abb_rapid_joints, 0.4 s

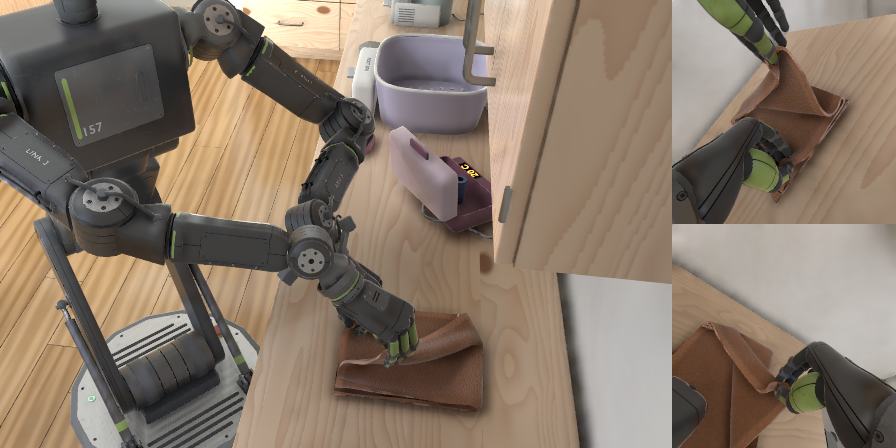R joints 76 -14 -91 38 -123 40 -149, 626 186 119, 12 7 -99, 82 55 14, 0, tips 15 40 123, 21 55 125, 4 54 125, -13 49 121, -27 51 109. L joints 39 39 -60 104 19 -86 79, 493 212 25, -5 -1 -100, -90 -43 5, 7, tips 16 -39 122, 21 -60 124, 4 -61 124, -12 -59 121, -28 -61 109. Torso joints 441. Camera 1118 -301 991, -59 45 -67, 60 80 0
T_ROB_R: MoveAbsJ [76.3,-14.5,-90.7,38.0,-122.5,39.9,-148.7], vmax, fine, tool0;
T_ROB_R: g_MoveTo 0.0;
T_ROB_R: Set_thumb [15.1,39.8,123.3];
T_ROB_R: Set_index [20.8,55.0,125.4];
T_ROB_R: Set_middle [4.0,54.0,124.6];
T_ROB_R: Set_ring [-12.5,48.7,121.2];
T_ROB_R: Set_little [-27.4,50.9,109.2];
T_ROB_L: MoveAbsJ [39.4,39.3,-60.0,103.5,19.0,-85.7,78.7], vmax, fine, tool0;
T_ROB_L: g_MoveTo 6.5;
T_ROB_L: Set_thumb [15.8,-38.9,121.8];
T_ROB_L: Set_index [20.9,-60.0,124.1];
T_ROB_L: Set_middle [4.0,-60.8,124.3];
T_ROB_L: Set_ring [-12.4,-58.7,121.4];
T_ROB_L: Set_little [-27.8,-60.6,109.4];
Set_torso [441.5];

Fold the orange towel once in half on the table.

T_ROB_R: Set_thumb [17.6,58.7,115.2];
T_ROB_R: Set_index [19.9,41.7,120.1];
T_ROB_R: Set_middle [3.9,49.5,122.2];
T_ROB_R: Set_ring [-12.5,49.1,121.2];
T_ROB_R: Set_little [-27.3,50.9,109.2];
T_ROB_L: MoveAbsJ [39.5,39.3,-59.9,103.5,19.2,-85.8,78.6], vmax, fine, tool0;
T_ROB_L: g_MoveTo 0.0;
T_ROB_L: Set_thumb [16.8,-51.9,117.9];
T_ROB_L: Set_index [20.4,-52.0,121.8];
T_ROB_L: Set_middle [4.0,-55.2,123.0];
T_ROB_L: Set_ring [-12.4,-56.1,121.4];
T_ROB_L: Set_little [-27.8,-58.0,109.4];
